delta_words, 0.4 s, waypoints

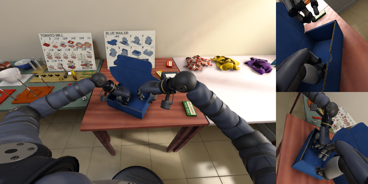R 40 401 327, -10 98 14, -85 -16 49, 25, tips 15 27 125, 24 67 125, 6 67 125, -10 41 65, -22 40 59. L -81 508 383, 1 100 0, -98 1 -20, 0, tips 15 -50 118, 24 -43 123, 6 -35 120, -10 -42 60, -22 -41 55. Base. Camera 523, 0 73 69, 100 0 0

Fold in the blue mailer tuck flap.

R left 3 up 45 away 4 tipnear 1 cw 17 tipleft 3 close 1t500500500i500500500m500500500r500499500l500500501 L left 1 down 13 away 1 tipaway 0t494505501i506491504m494486508r500500500l500500500 B500500500
